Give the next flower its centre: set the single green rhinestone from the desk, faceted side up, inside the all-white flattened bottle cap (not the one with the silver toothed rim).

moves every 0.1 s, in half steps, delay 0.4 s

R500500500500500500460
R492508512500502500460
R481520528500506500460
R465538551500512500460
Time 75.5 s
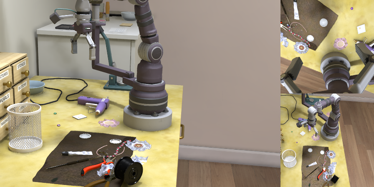C517 R464565557500600500437500578092e504520583

R452554570500516500460
R444564582500520500460
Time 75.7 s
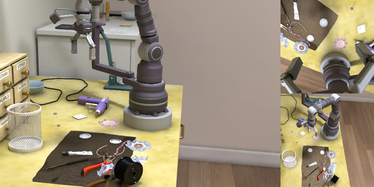C517 R464565557500600500437500578091e504520584

R440570589500522500460
R438574591500522502467
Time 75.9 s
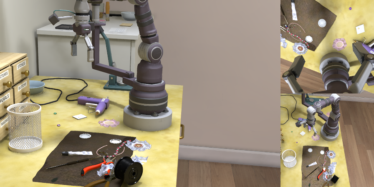C517 R462568560500600500439500579077e503520584

R438578593500522502500
R440580591502522502500
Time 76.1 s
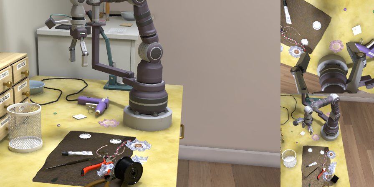C517 R458573566500600500443500582059e501521585

R442584589502522500500
R441586587502522500500
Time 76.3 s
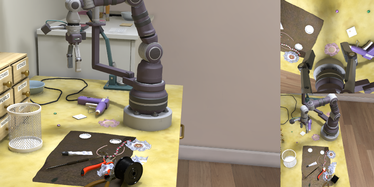C517 R453579573501600499448501586041e498522585

R443590584500520500500
R446596580500520502500
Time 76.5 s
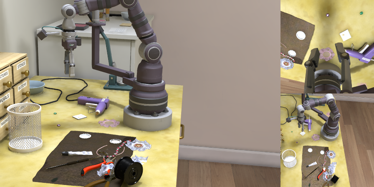C517 R448585580500600499453501588026e493524586

R451602573500522502500
R459602561500520502500
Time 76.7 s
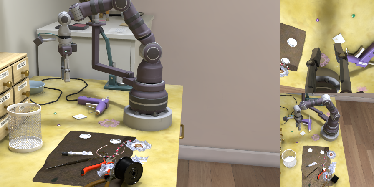C517 R443591587501600500459500591026e487527588

R468596547500518502500
R479580530500514502500
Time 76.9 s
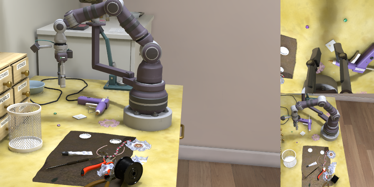C517 R439599594501600500464501593026e482532590

R487564519502512502500
R494542509
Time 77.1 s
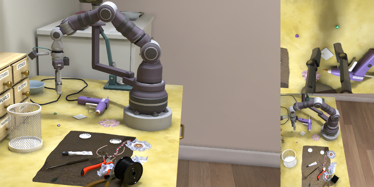C517 R435607599501600500469501595026e477538593

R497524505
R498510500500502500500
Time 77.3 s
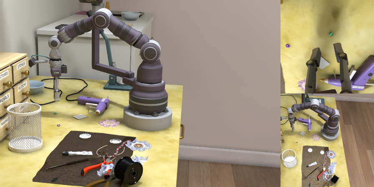C517 R433614602500600500474501596026e474543595

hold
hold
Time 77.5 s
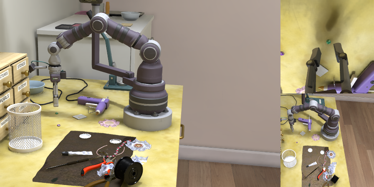C517 R433618603500600500476500597026e472546595

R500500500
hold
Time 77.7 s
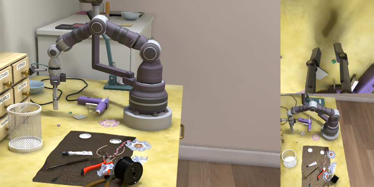C517 R433619603500600500477500597026e472547595

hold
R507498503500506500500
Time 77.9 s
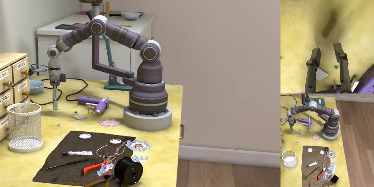C517 R432619603500600500477500597026e472547595

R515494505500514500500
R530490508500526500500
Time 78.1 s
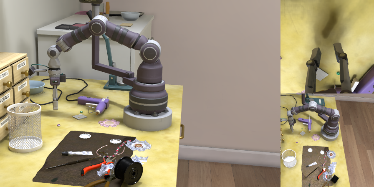C517 R433619603500600500477500597026e472547595

R541486513500536500500
R550484515500544500500
R554484516500548500500
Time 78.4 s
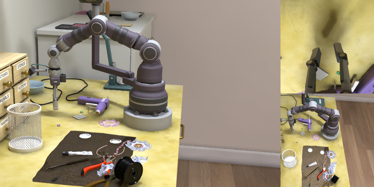C517 R433619603500600500480500598026e472546595

R556486518500548500500
R558488517500548500500
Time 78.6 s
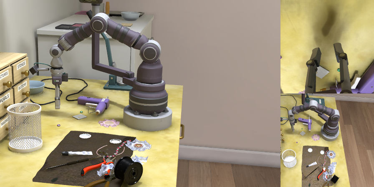C517 R436618604500600500488500599026e474543596

R558494517500550498500
R558500517500550498500
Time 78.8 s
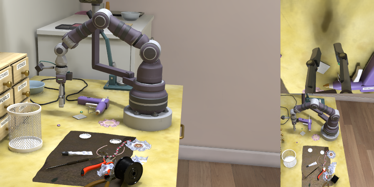C517 R440617606500600500501500600026e476539596

R552508515500546500500
R541516513500540500500
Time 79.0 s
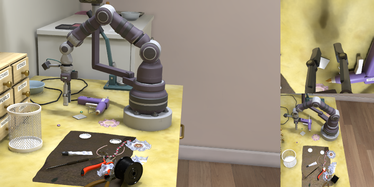C517 R445616607500600500514500599026e478536596

R528520509500532500500
R517520505500524500500
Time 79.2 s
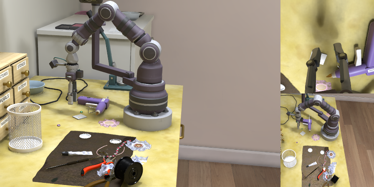C517 R449616608500600500528500596026e481534597

R509516502500516500500
hold
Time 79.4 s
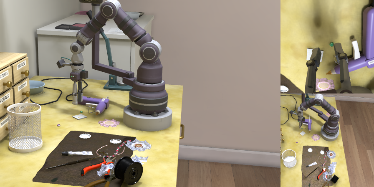C517 R453617609500600500539500592026e482533598

hold
hold
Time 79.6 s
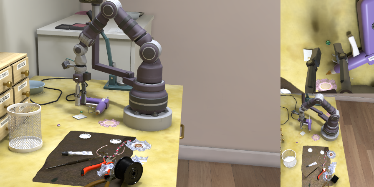C517 R455618610500600500546500589026e482533598

hold
R498510498
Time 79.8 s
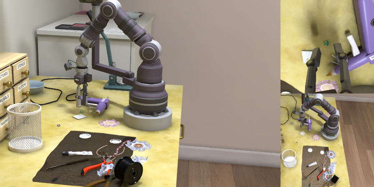C517 R455619610500600500549500587026e481533599

R498520498
R498526498
R498528498
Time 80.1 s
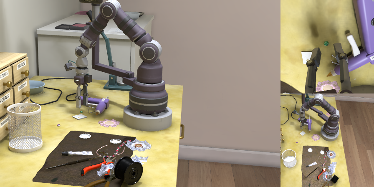C517 R455619610500600500549500587026e481534599

R498522498
R498516500
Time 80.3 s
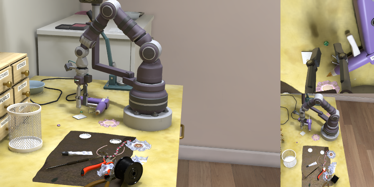C517 R455620610500600500549500587026e480534599

R498508500
R500504500
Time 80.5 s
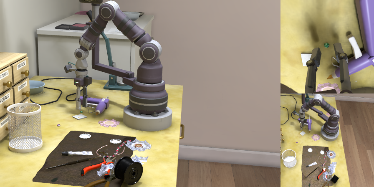C517 R455622610500600500549500587026e479536599

hold
hold
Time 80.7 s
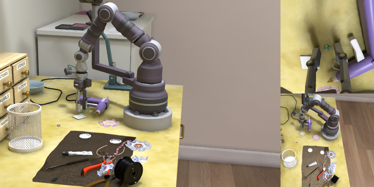C517 R455624610500600500549500587026e478537599

R500500500500500500482
hold
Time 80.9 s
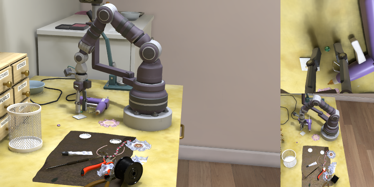C517 R455625610500600500549500587026e478537599

hold
hold
hold
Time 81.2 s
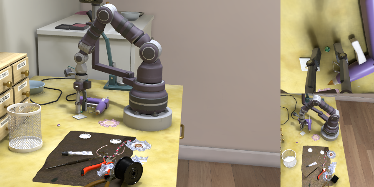C517 R455625610500600500549500587026e478537599

hold
hold
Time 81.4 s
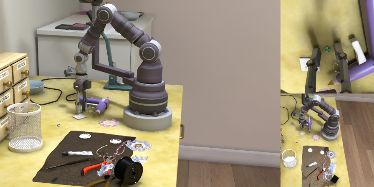C517 R455625610500600500549500587021e478537599

R500500500500500500497
hold
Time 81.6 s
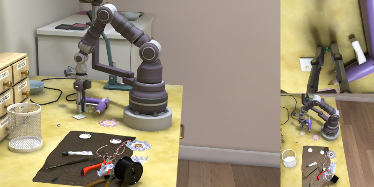C517 R455625610500600500549500587010e478537599

hold
hold
hold
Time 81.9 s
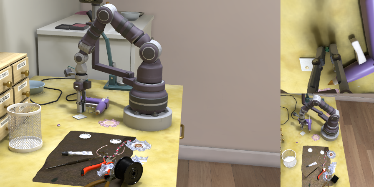C517 R455625610500600500549500587009e478537599

R503480485500492500500
R508462466500482500500
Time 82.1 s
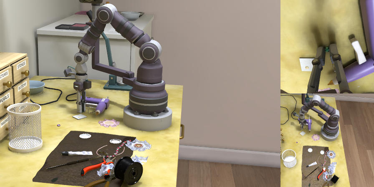C517 R455625610500600500549500587009e478537599

R514450432500470500500
R518450405500460500500
R525458383500454498500
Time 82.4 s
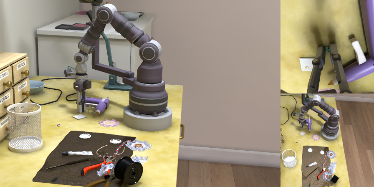C517 R455624610500600500549500587009e478537599

R526468371500452498500
R527476366500450498500
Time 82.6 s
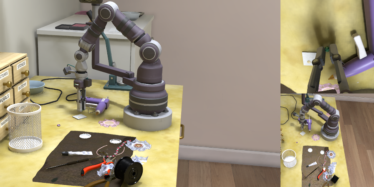C517 R456620605500600500542500591009e481533596

R529484364500450500500
R529490362500450500500
